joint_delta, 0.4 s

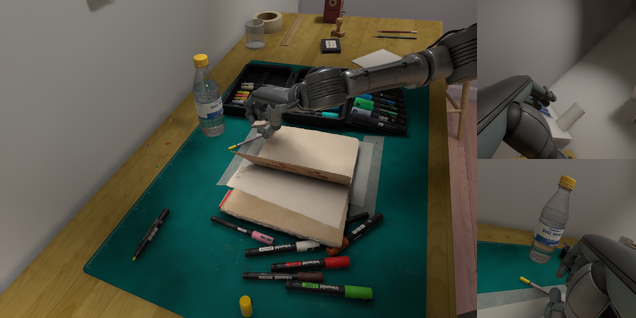R joints -4 44 99 -6 -68 88, 532 -686 60, 34 -16 -93, 33 -91 27, 9, tips 20 37 128, 21 74 129, 7 52 88, -12 48 79, -25 47 71. L joints -1 28 106 57 -7 53, 648 353 252, 68 -73 0, -72 -67 -20, 114, tips 18 13 147, 25 -124 148, 5 -124 149, -15 -125 145, -33 -123 122. Torso joints 818. Camera 673 -24 589, -9 -72 -68, -97 21 -9

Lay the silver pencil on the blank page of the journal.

R529505430549513537501t500500500i499501500m500501500r500500500l500500500 L500500501501500499500
